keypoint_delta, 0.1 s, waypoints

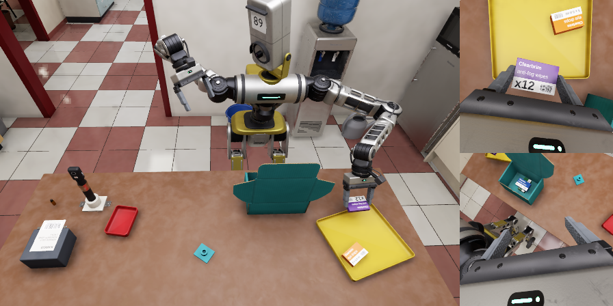R -98 576 816, 42 82 -38, -67 0 -74, 110. L 513 862 569, 7 89 -45, -99 2 -12, 82. Base. Camera 947, 2 72 69, 100 -2 0

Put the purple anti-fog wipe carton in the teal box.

R499500500500500502502500501 L459465551509499501492500501 B500500500
